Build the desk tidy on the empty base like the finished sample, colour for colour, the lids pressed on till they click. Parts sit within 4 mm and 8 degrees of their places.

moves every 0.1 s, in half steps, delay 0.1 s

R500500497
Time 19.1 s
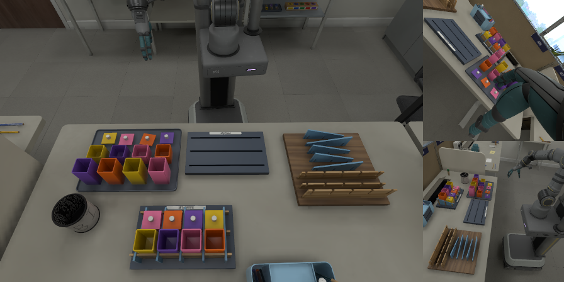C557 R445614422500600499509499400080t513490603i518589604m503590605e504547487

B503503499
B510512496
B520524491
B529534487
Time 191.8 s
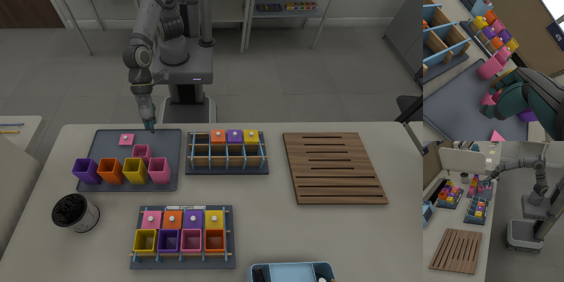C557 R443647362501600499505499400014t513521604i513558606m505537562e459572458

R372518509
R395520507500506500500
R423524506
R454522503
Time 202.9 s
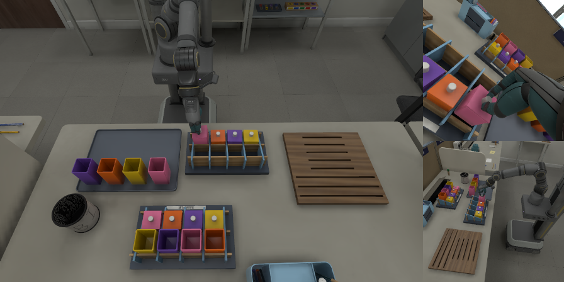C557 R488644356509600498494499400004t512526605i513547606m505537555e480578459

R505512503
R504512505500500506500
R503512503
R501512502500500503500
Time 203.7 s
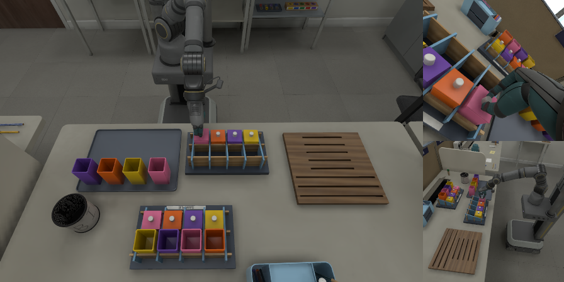C557 R489649357504600498494498400004t512526604i513547606m505537555e482579459

R498512501
R499510498
hold
Rt501507498
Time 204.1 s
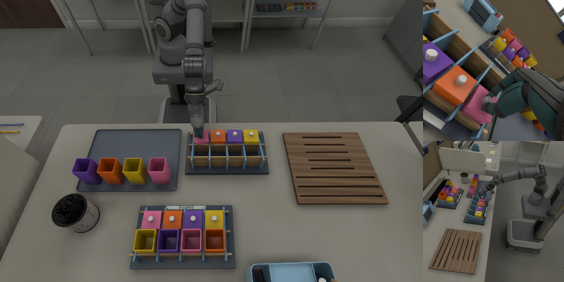C557 R489651357504600499495499400004t511526604i513547606m505537555e483580458

Rt502509498i502491497
Rt502510497i502490496m500501499
Rt502512497i502489496
R499500498m500501498
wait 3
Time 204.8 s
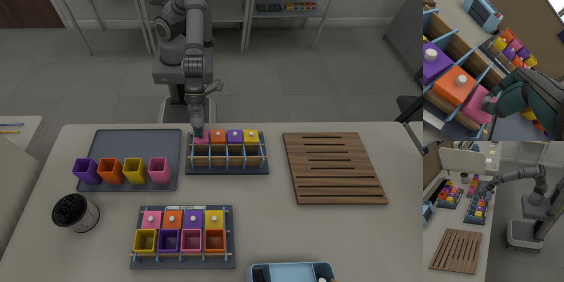C557 R489651357504600499494499400004t512526605i514547606m505538553e483580458

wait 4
Rt501509498i501491497
Rt500503499i500497499
Rt500499500i500501500
Rt500499500i500502500
Rt500499500i500502500
Rt500498500i500502500
Rt500495500i499508500m500500501
Rt501493499i499511499m500501503
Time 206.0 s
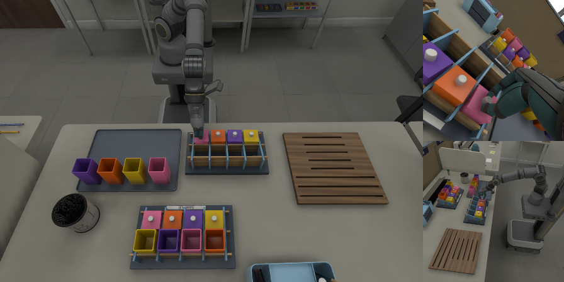C557 R489651357504600499495499400008t512523605i514549606m505538553e483580458

Rt501493500i499511499m500499504
Rt501496500i499506500m500498507
R498494501t501501500i499500500
R498478501t500503500i500498500m500500504
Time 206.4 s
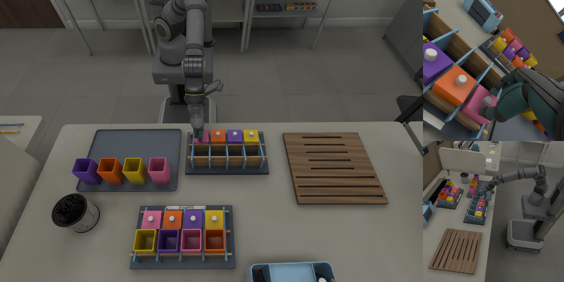C557 R489651357504600499495499400019t513517604i513560605m506537558e483580458

R498458501500500503500t500504500m500500502
R500440500
R500434500501500504500i500499500
R499452498504500505500
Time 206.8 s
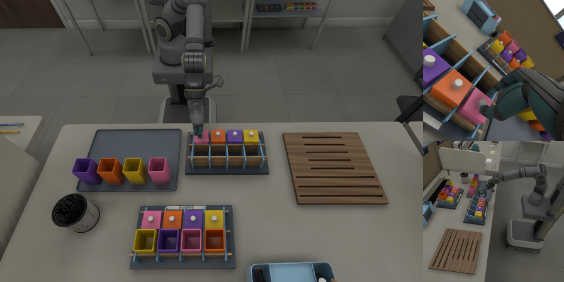C557 R489646357503600499495499400015t513520604i513559605m506536562e482579460

R499478498
R499498498503500503500
Rm500500501
hold
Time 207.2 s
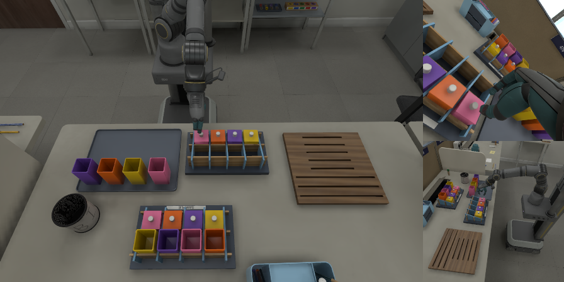C557 R489640357500600500494500400014t513521604i513558605m506536562e482578460

hold
B501500500
B508503500
B520508500
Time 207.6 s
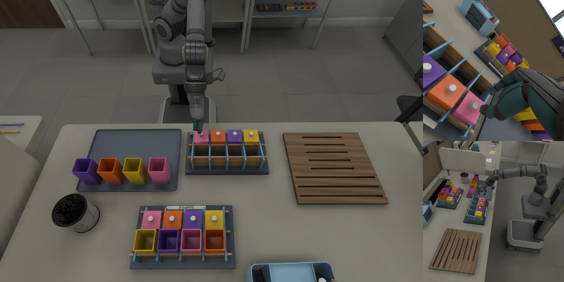C557 R489640356500600500495500400014t513521604i513558605m506536562e483579459

B535514500
B546519500
B553522499
B554522499
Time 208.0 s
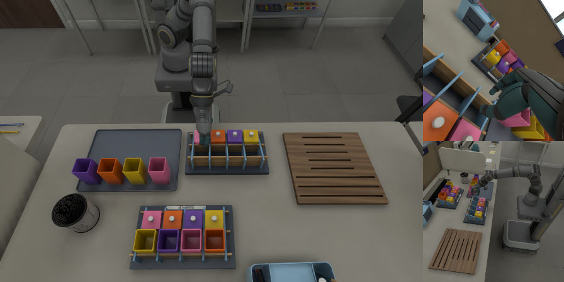C557 R495640341500600500494500400014t513521604i513558605m506536563e488579447

B550520500
B542517500
B531513500
B517507500
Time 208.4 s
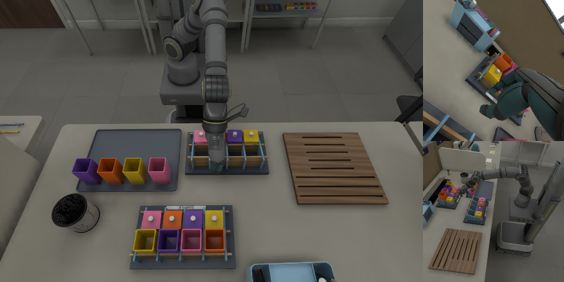C557 R504640319500600501494501400014t513521604i513558605m506536563e497579423

hold
hold
hold
hold
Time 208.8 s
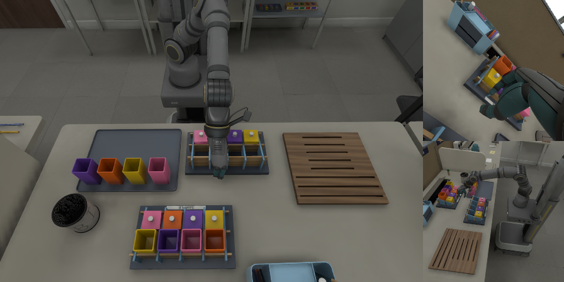C557 R504640319500600500494500400014t513521604i513558605m506536563e498578421

hold
hold
R473498494t500496500i500504500
R444496488t500490500i500510500
R409496481500498500500t500485500i500515500
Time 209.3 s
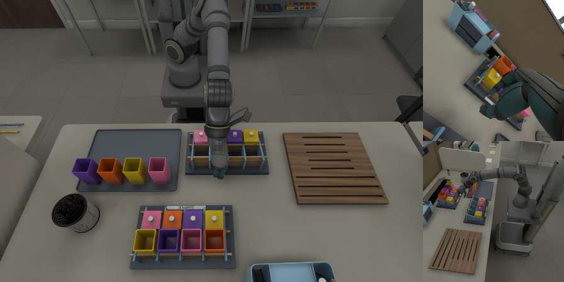C557 R502640318500600500494500400017t513519604i513560605m506536563e496578421

R388494479t500486500i500514500
R377494478
R372492482500498500500
R371492486i500501500
